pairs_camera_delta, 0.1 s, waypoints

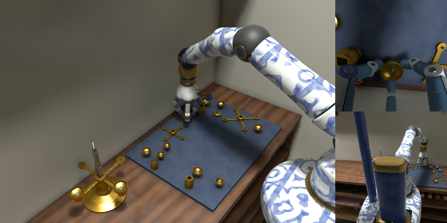R 80 12 1234, 3 79 61, -89 29 -34, 37, tips 0 -24 146, 23 13 147, -24 14 146. Base. Camera 802, -3 -80 -60

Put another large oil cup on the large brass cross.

position x=-21 y=-12 z=-34 rotation rx=-0.4 ry=+0.2 rz=-0.1 grip=-15 thumb thumb_x=+0 thumb_y=+8 thumb_z=-3 index index_x=-10 index_y=-6 index_z=-4 middle middle_x=+10 middle_y=-5 middle_z=-4 | base forward=+0 left=+0 turn_left=+0.0
